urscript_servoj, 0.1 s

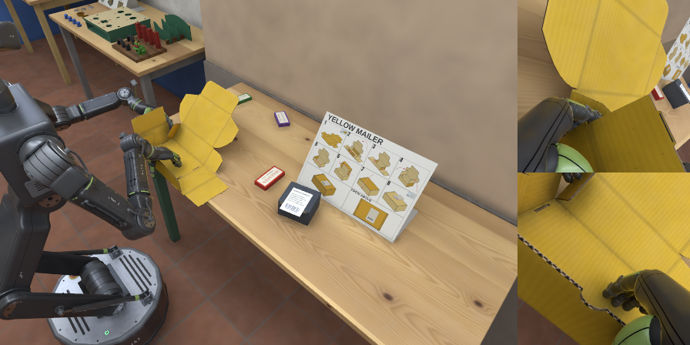R joints 24 19 -51 119 4 -94 49, 407 -48 818, -1 -2 -100, 99 11 -2, 90, tips 15 -6 125, 21 100 125, 4 97 126, -13 100 122, -28 100 105. L joints 27 33 -22 78 104 -66 23, 498 129 893, -36 -91 -21, -91 29 31, 96, tips 16 9 122, 21 -106 124, 4 -106 125, -12 -108 121, -28 -104 102. Torso joints 417. Base. Camera -9 -1101 1808, 48 54 -69, 75 -66 0
servoj([0.4160, 0.3317, -0.8905, 2.0792, 0.0669, -1.6473, 0.8469]) # right
rq_move(16) # right
set_thumb([0.015, -0.006, 0.125]) # right
set_index([0.021, 0.100, 0.125]) # right
set_middle([0.004, 0.097, 0.126]) # right
set_ring([-0.013, 0.100, 0.122]) # right
set_little([-0.028, 0.100, 0.105]) # right
servoj([0.4748, 0.5782, -0.3888, 1.3688, 1.8065, -1.1538, 0.3968]) # left
rq_move(0) # left
set_thumb([0.016, 0.009, 0.122]) # left
set_index([0.021, -0.106, 0.124]) # left
set_middle([0.004, -0.106, 0.125]) # left
set_ring([-0.012, -0.108, 0.121]) # left
set_little([-0.028, -0.104, 0.102]) # left
set_torso([0.417])
set_base([0.000, 0.000, 0.0000])

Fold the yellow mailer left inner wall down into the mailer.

servoj([0.4179, 0.3284, -0.8882, 2.0660, 0.0792, -1.6494, 0.8429]) # right
rq_move(10) # right
set_middle([0.004, 0.102, 0.126]) # right
servoj([0.4155, 0.6026, -0.3885, 1.4827, 1.7305, -1.0319, 0.5116]) # left
set_thumb([0.016, 0.008, 0.123]) # left
set_middle([0.004, -0.107, 0.125]) # left
set_ring([-0.012, -0.104, 0.123]) # left
set_base([0.000, 0.000, 0.0001])
